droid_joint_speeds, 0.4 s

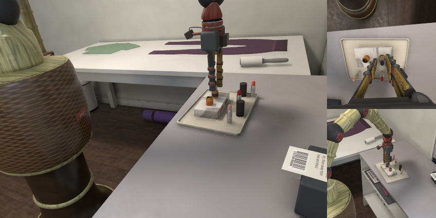R joints -9 35 27 77 -1 40 27, 675 106 85, 1 -1 -100, 30 95 0, 28. Torso joints 237. Camera 671 -639 384, -22 86 -46, 98 18 -12

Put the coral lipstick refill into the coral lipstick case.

[-0.02, 0.04, -0.16, -0.18, 0.00, 0.30, 0.27, 0.79, 0.000]
